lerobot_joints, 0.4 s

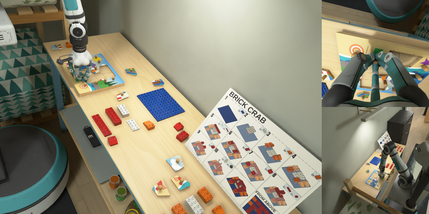R joints 20 38 132 4 10 -72, 408 -106 38, 0 -1 -100, 68 73 -1, 13, tips 0 -11 148, 12 -3 148, 9 13 147, -10 14 148, -14 -4 147. Torso joints 715. Base. Camera 71 -1067 792, 51 55 -67, 81 -56 16
{"j1.pos": 20.4, "j2.pos": 37.7, "j3.pos": 131.8, "j4.pos": 4.4, "j5.pos": 10.2, "j6.pos": -71.7, "grip.pos": 8, "thumb_x.pos": 0.0, "thumb_y.pos": -11.1, "thumb_z.pos": 147.7, "index_x.pos": 11.7, "index_y.pos": -2.7, "index_z.pos": 147.7, "middle_x.pos": 8.5, "middle_y.pos": 12.6, "middle_z.pos": 147.0, "ring_x.pos": -9.9, "ring_y.pos": 13.8, "ring_z.pos": 147.7, "little_x.pos": -13.7, "little_y.pos": -3.5, "little_z.pos": 146.8, "t1.pos": 715.2, "forward.pos": 0.0, "left.pos": 0.0, "turn_left.pos": 0.0}

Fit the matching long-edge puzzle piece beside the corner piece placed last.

{"j1.pos": 20.4, "j2.pos": 37.1, "j3.pos": 132.0, "j4.pos": 4.3, "j5.pos": 10.7, "j6.pos": -71.7, "grip.pos": 23, "thumb_x.pos": 0.0, "thumb_y.pos": -25.0, "thumb_z.pos": 146.6, "index_x.pos": 23.1, "index_y.pos": -7.6, "index_z.pos": 146.5, "middle_x.pos": 16.0, "middle_y.pos": 22.5, "middle_z.pos": 146.6, "ring_x.pos": -16.9, "ring_y.pos": 23.2, "ring_z.pos": 146.4, "little_x.pos": -25.9, "little_y.pos": -8.4, "little_z.pos": 146.5, "t1.pos": 715.3, "forward.pos": 0.0, "left.pos": -0.2, "turn_left.pos": 0.0}
